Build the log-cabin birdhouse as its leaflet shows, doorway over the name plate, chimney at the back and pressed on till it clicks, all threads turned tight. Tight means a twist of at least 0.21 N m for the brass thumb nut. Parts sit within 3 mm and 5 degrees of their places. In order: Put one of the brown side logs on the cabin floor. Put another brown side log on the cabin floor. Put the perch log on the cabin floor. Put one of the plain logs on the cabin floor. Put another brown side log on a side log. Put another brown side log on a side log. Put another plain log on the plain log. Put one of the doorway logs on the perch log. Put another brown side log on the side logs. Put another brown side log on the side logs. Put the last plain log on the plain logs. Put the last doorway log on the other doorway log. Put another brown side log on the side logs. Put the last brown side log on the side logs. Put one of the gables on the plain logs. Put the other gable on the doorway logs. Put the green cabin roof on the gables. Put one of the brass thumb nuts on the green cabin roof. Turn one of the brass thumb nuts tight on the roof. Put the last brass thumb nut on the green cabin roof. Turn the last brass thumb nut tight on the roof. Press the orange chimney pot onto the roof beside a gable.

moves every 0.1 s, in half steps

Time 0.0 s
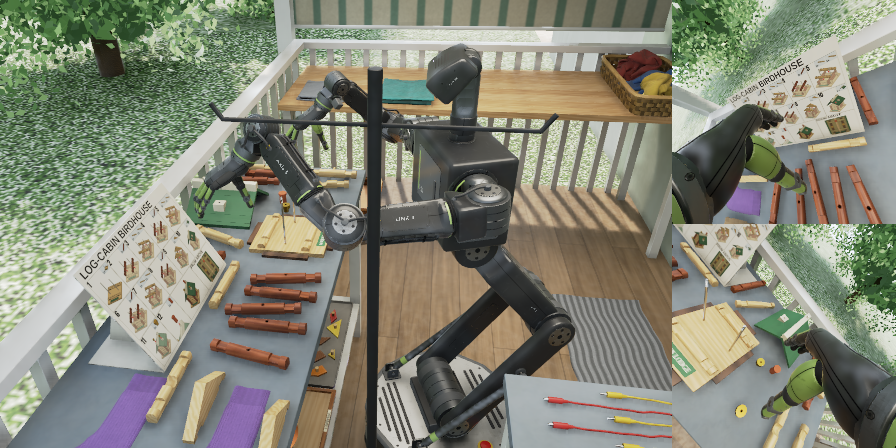C531 R473671653500600500401500484096t515488623i521606624m504606625r487607622l472604602e544671691 L428658541500600500599500516096t515512623i521394624m504394625r487393622l472396602e499651500

R503498497 L503498497
hold
Li501500500r500511501l500502501
Li502500500m501500500r500542494l502524507
Li502500500m502500500r502563467l506554496
Lr503551448l507561468
Ll505539455
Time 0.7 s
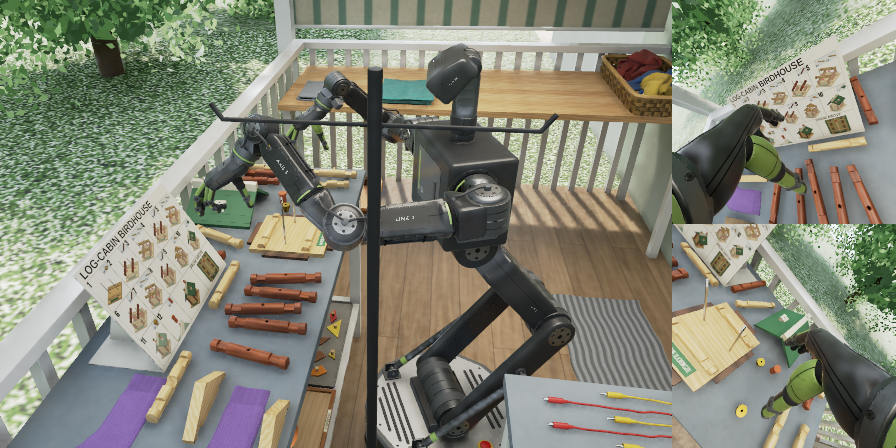C531 R473671653500600500401500484096t515488623i521606624m504606625r487607622l472604602e544671691 L428658541500600500599500517096t515512623i523395624m506394625r489457591l477450597e499651500

Ll501511465
R502496499 Ll500500486
Lr500499495l501500495
Ll501499496
Ri501500500r500489501l500498501 Lr500500498l501500498
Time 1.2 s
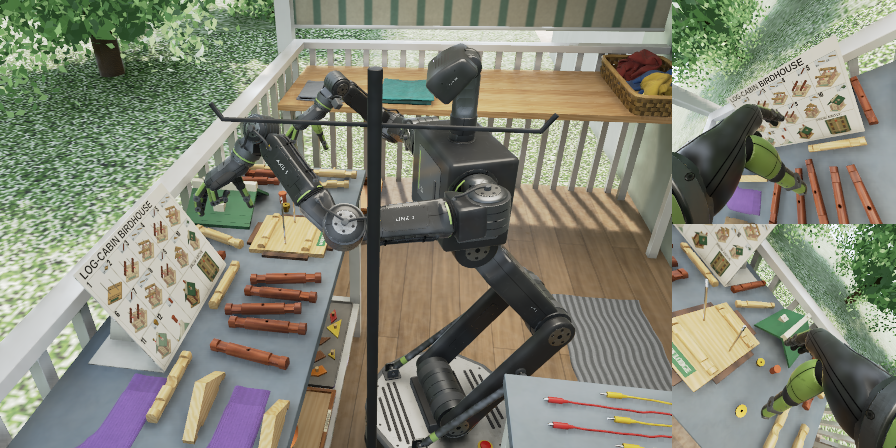C531 R473671654500600500401500484096t515488623i521606624m504606625r487607622l472604602e544671691 L428658541500600500599500517096t515512623i523394624m506394625r490460567l479462561e499651500

Ri502500500m501500500r500458494l502476507 Lr500500499l500499499
Ri502500500m502500500r502437467l506446496
Rm502500500r503449447l507439468
Rr502477457l505461455
Rl501489465
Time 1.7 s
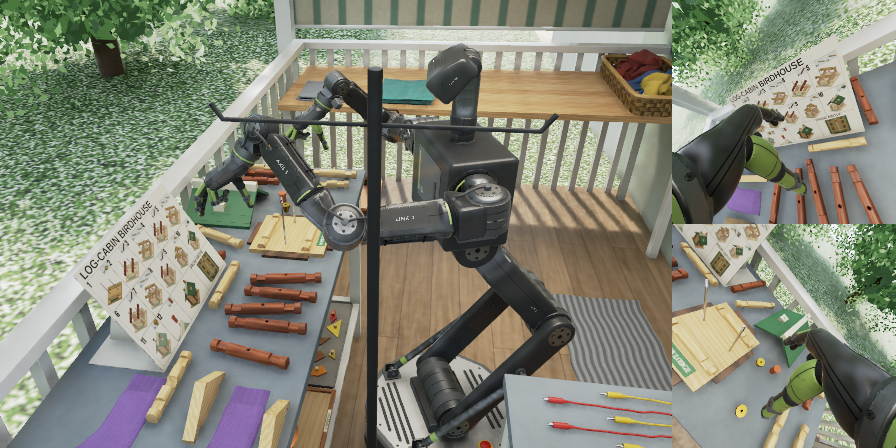C531 R473671654500600500401500484096t515488623i523606624m506606625r490539574l479538577e544671691 L428658541500600500599500517096t515512623i523394624m506394625r490460566l479461560e499651500

Rr500500496l500500486
Rr500500498l501500496
Rr500500498l501500498 B500497498
Rr500500498l501500498 B500490491
Rr500500498 B499480483
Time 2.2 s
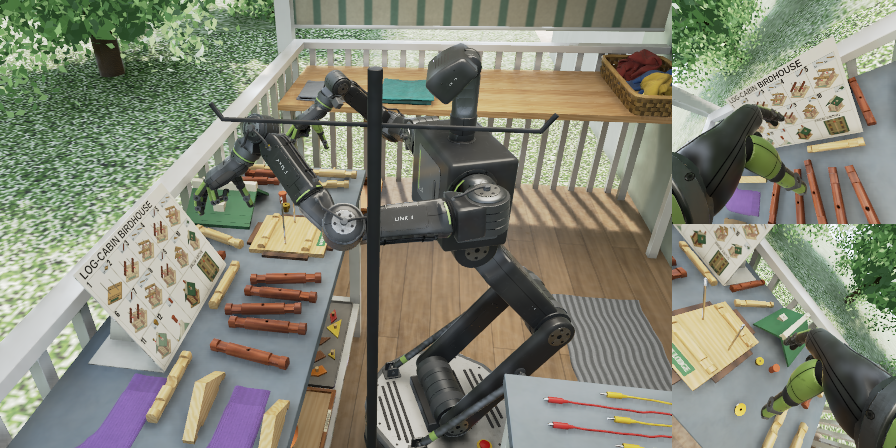C531 R474671655500600501401500485096t515488623i523606624m506606625r490539569l479538562e545671693 L427658544500600501599500515096t515512623i523394624m506394625r490460566l479461560e498651503

Rr500500498l500500499 B498470475
Rl500501499 B498461468
Rr500501499 B498454462
Rr500501499l500501499 B497449457
B496447455
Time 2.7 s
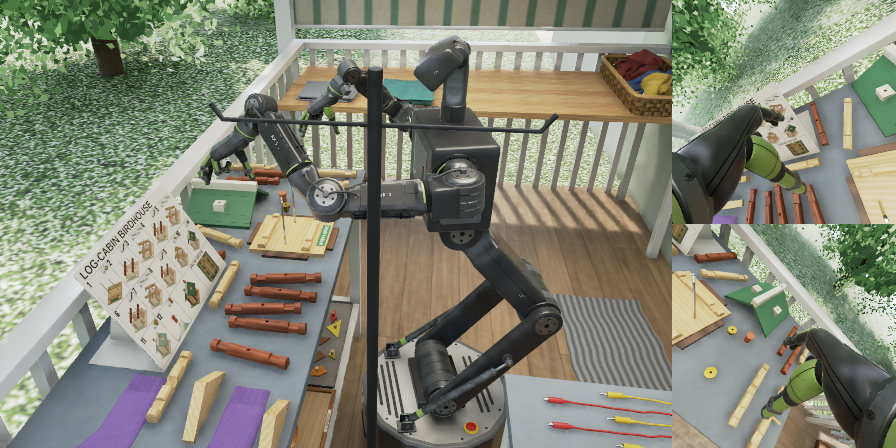C531 R484671691500600500400500497096t515488623i523606624m506606625r490540567l479539560e560671719 L424658586500600500600500503096t515512623i523394624m506394625r490460566l479461560e489651536

B496446455
B496448457
R503496495 B497451459
B498456463
B498463469
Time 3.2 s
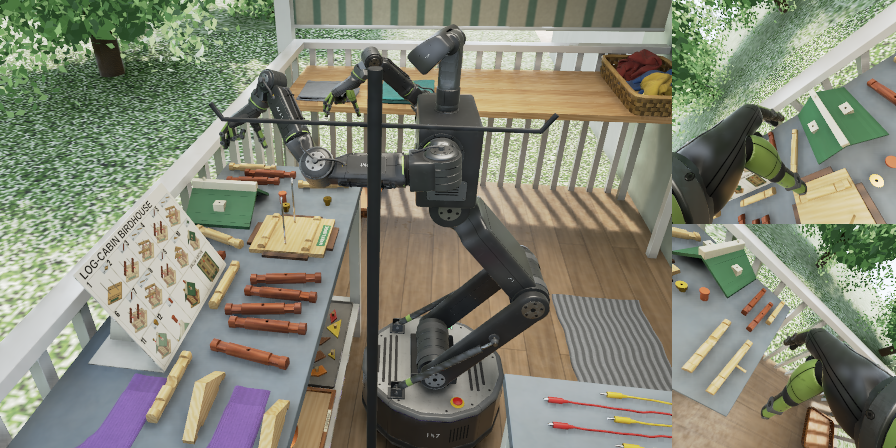C531 R504671733500600500401500514096t515488623i523606624m506606625r490540566l479539559e583671747 L428658639500600500599500486096t515512623i523394624m506394625r490460566l479461560e484651578

B498472477
B499481484
B500492492
L500498494
hold
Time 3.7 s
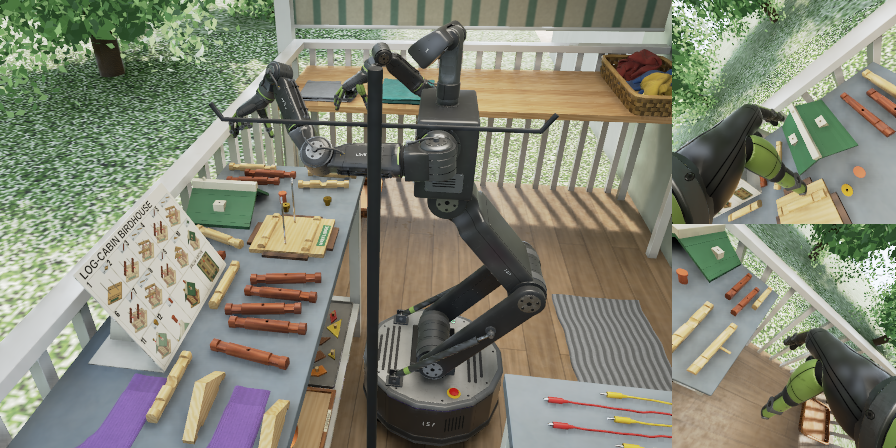C531 R512671745500600500402500519096t515488623i523606624m506606625r490540566l479539559e591670756 L431658655500600500598500481096t515512623i523394624m506394625r490460566l479461560e484651591

hold
hold
hold
hold
hold
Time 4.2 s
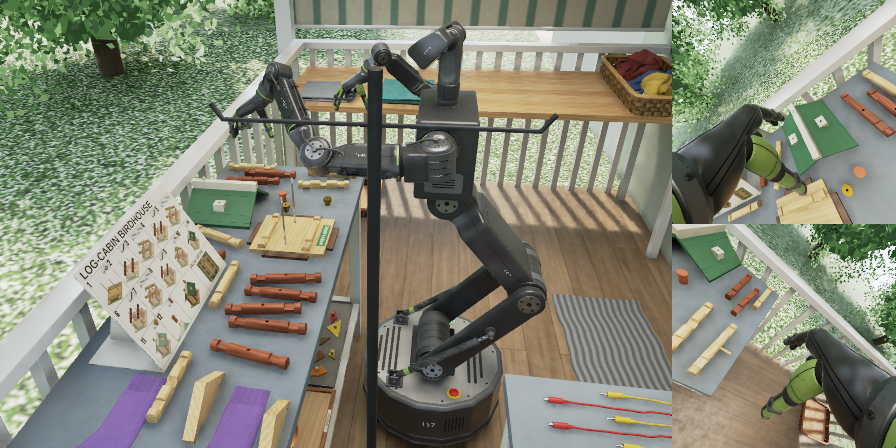C531 R512671745500600500402500519096t515488623i523606624m506606625r490540566l479539559e591671755 L431658655500600500598500481096t515512623i523394624m506394625r490460566l479461560e484651592

hold
L503504485500502500500t500491501i500512501m500509500e497502481
R502498499 L507510474500506500500t500488501i500515501m500512500e492504462
L510520455500512500500t500487501i501513500m500512500e489508434
L512528440500516500500t500488500i501511500m500512500e490514414
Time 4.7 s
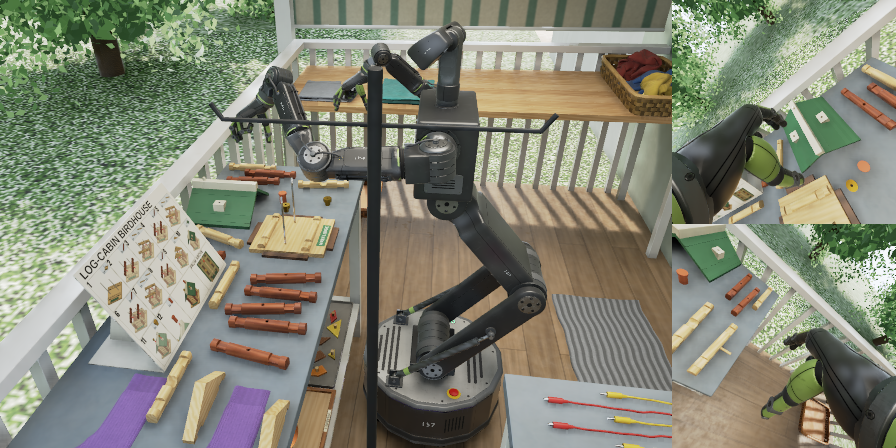C531 R512671745500600500402500519096t515488623i523606624m506606625r490540566l479539559e591671756 L432661650500600500597500477078t515501624i523409625m506405625r490460566l479461560e482652583

L517536423500524500500t500487500i500512500m500512500e496524396
L519544414502530499500t500488500i500512500m500512500e505540394
L518544412502534499500t500488500i500512500m500512500
L517542415502536499500t500489500i500505500m500511500
L517538421500536500500t500497500i500504500m500505500
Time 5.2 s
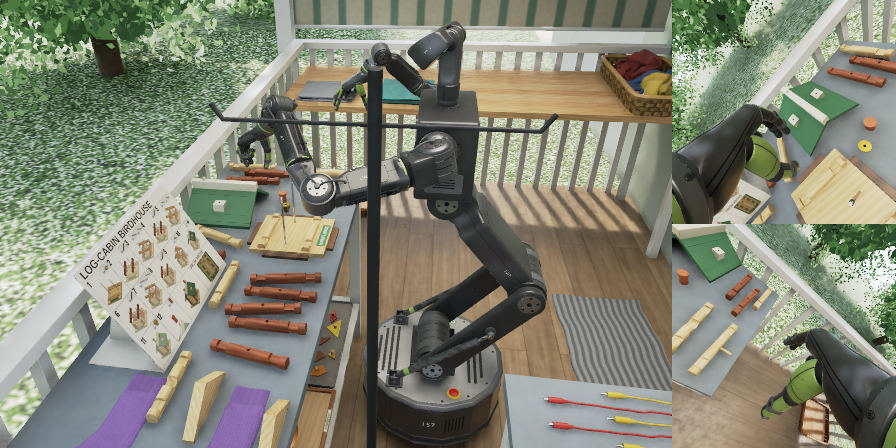C531 R512671745500600500402500519096t515488623i523606624m506606625r490540566l479539559e591671755 L436673628500600500587501451042t515482624i524426625m506424625r490460566l479461560e485663555

L515536425500536500500t500498500m500504500
L516536426499536498500t500499500i500502500l500500499e533536436
L515536427499536498500t501487498i499507499m500507498r500500498l500500498
L515536427502536499500t500495499i500503499m500503499r500500499l500500499
L513536429502536499500t500501500i500499500m500499500r500500501l500500501
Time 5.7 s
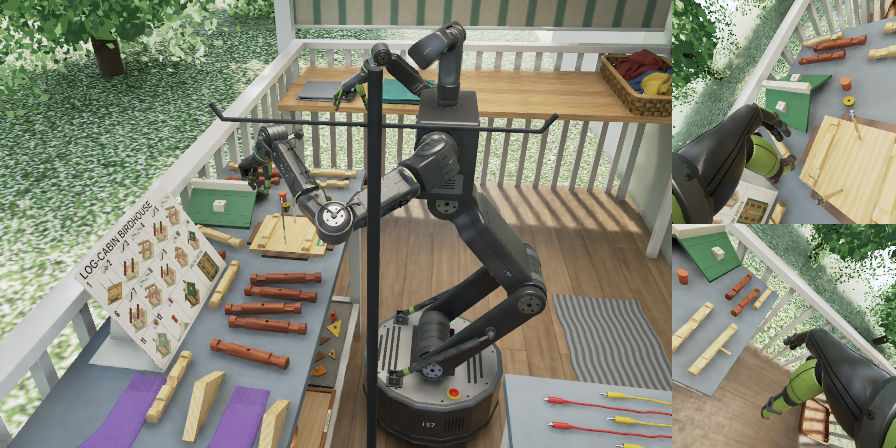C531 R512671745500600500402500519096t515488623i523606624m506606625r490540566l479539559e591671755 L440683608500600500565500424027t516473623i523432625m506431624r490460565l479461559e495671536

L515536427500536500500r500500501l500500501
L515536427500536500500
L514536426500536500500
L514538423499536498500
L515540422499536498500
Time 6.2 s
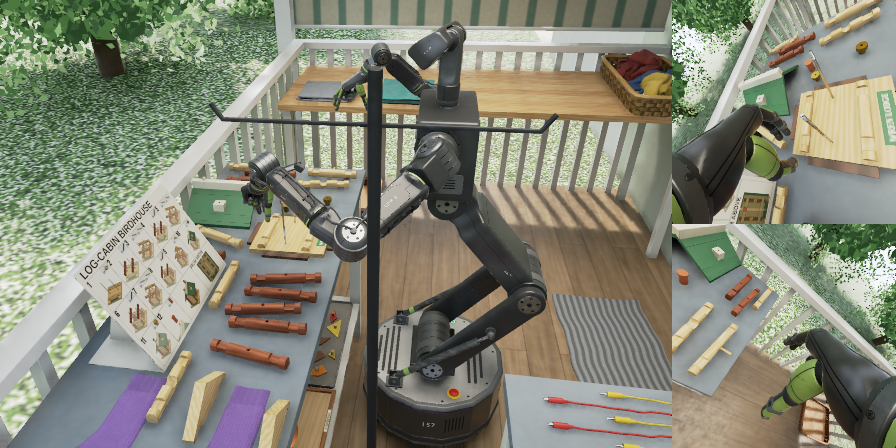C531 R512671745500600500402500519096t515488623i523606624m506606625r490540566l479539559e591671755 L444695586500600500532500405035t515479624i524428625m506428625r490460566l479461560e507675521

L517542418500536500500
L519544414500536500500
L519544411500534500500
L517542418500528500500
L515538425500522500500
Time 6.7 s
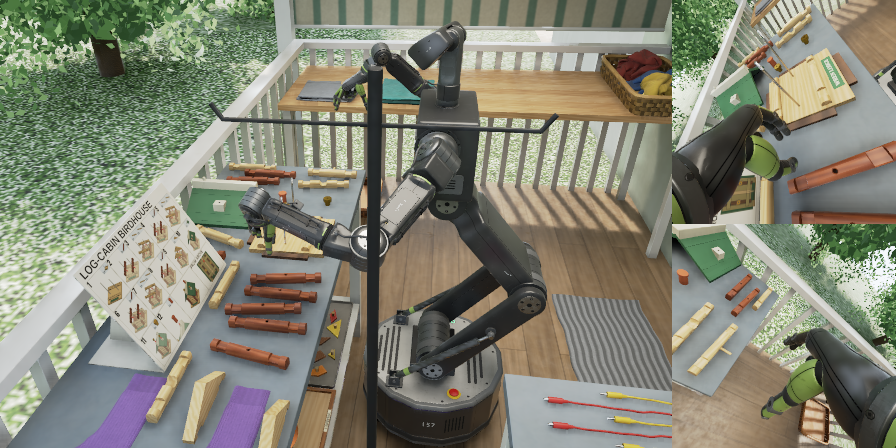C531 R512671744500600500402500519096t515488623i523606624m506606625r490540566l479539559e591671755 L448706565500600501505501400035t515479624i524428625m506428625r490460566l479461560e513675515

L512530440499514498500
L510522455
L506510476498502501500
L504502492
hold
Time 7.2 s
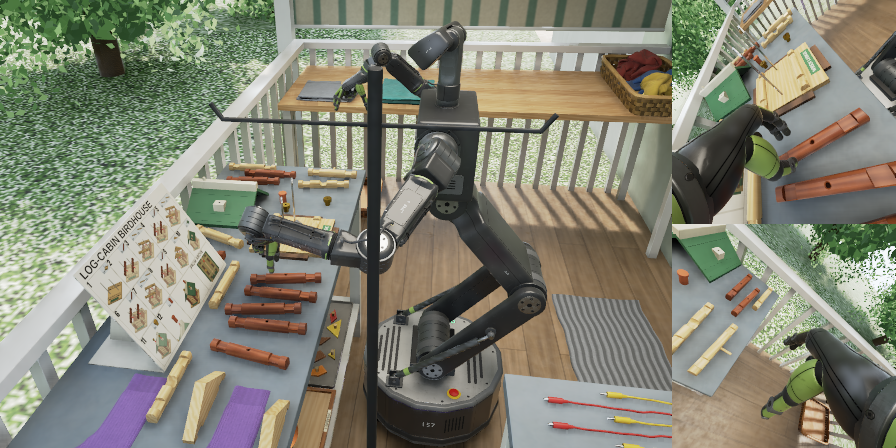C531 R512671744500600500402500519096t515488623i523606624m506606625r490540566l479539559e591671755 L450712555500600500498500400035t515479624i524428625m506428625r490460566l479461560e517675512

hold
hold
hold
L501496502
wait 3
L502514499
